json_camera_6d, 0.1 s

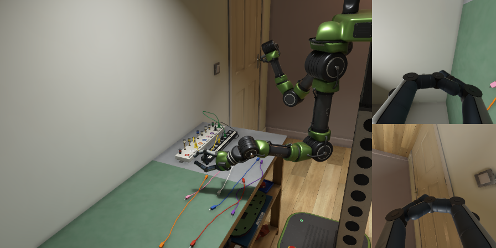R 557 -436 2011, -12 18 98, -99 3 -13, 0, tips 0 -17 145, 12 -21 97, -12 20 147. L 51 158 1297, -96 -4 28, 4 96 27, 0, tips 0 17 145, 12 21 97, -12 -20 147. Base. Camera 1624, -7 -92 -39
{"right": {"position": [0.557, -0.436, 2.011], "rotation": [0.049, 0.983, -0.175, -0.991, 0.026, -0.130], "gripper": 0.000, "thumb": [0.000, -0.017, 0.145], "index": [0.012, -0.021, 0.097], "middle": [-0.012, 0.020, 0.147]}, "left": {"position": [0.051, 0.158, 1.297], "rotation": [0.278, -0.270, 0.922, 0.040, 0.962, 0.270], "gripper": 0.000, "thumb": [0.000, 0.017, 0.145], "index": [0.012, 0.021, 0.097], "middle": [-0.012, -0.020, 0.147]}, "base": [0.000, 0.000, 0.000]}

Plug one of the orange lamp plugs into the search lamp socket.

{"right": {"position": [0.557, -0.436, 2.011], "rotation": [0.049, 0.983, -0.176, -0.991, 0.026, -0.130], "gripper": 0.000, "thumb": [0.000, -0.017, 0.145], "index": [0.012, -0.021, 0.097], "middle": [-0.012, 0.019, 0.146]}, "left": {"position": [0.034, 0.176, 1.258], "rotation": [0.116, -0.419, 0.901, 0.068, 0.908, 0.413], "gripper": 0.000, "thumb": [0.000, 0.017, 0.145], "index": [0.012, 0.021, 0.098], "middle": [-0.012, -0.020, 0.147]}, "base": [0.000, 0.000, 0.000]}
